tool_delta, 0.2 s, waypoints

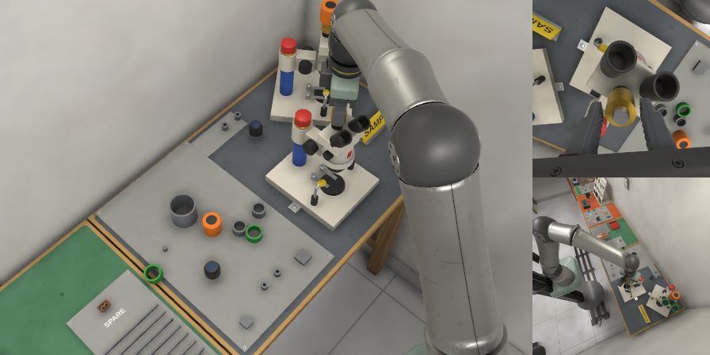R 148 857 739, 0 100 0, -14 0 -99, 36. Base. Camera 1118, 1 83 56, 100 -1 0

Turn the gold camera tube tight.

R500500500500500444500 B500500500
